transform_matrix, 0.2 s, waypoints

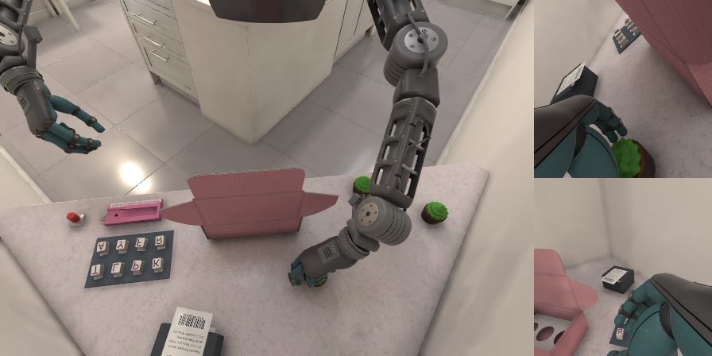R 500 -351 252, -9 61 -79, 99 14 0, 30, tips 15 24 124, 24 69 125, 7 69 125, -10 40 66. L 713 137 37, 16 5 -99, -28 96 0, 72, tips 15 -3 125, 24 -90 126, 6 -90 125, -10 -40 66. Base. Camera 870 33 666, -55 -2 -83, -4 100 0
right matrix: -0.114 0.989 -0.089 0.500 0.777 0.145 0.613 -0.351 0.619 0.001 -0.785 0.252; gripper: 0.030; thumb: 0.015 0.024 0.124; index: 0.024 0.069 0.125; middle: 0.007 0.069 0.125; ring: -0.010 0.040 0.066
left matrix: -0.946 -0.281 0.160 0.713 -0.277 0.960 0.049 0.137 -0.168 0.002 -0.986 0.037; gripper: 0.072; thumb: 0.015 -0.003 0.125; index: 0.024 -0.090 0.126; middle: 0.006 -0.090 0.125; ring: -0.010 -0.040 0.066
base: 0.000 0.000 0.000

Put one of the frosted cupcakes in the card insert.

right matrix: -0.114 0.989 -0.089 0.501 0.777 0.145 0.613 -0.351 0.620 0.001 -0.785 0.252; thumb: 0.015 0.025 0.124; middle: 0.007 0.070 0.125; ring: -0.010 0.040 0.065
left matrix: -0.946 -0.282 0.161 0.713 -0.278 0.959 0.050 0.138 -0.169 0.003 -0.986 0.037; gripper: 0.071; thumb: 0.015 -0.004 0.125; index: 0.024 -0.091 0.126
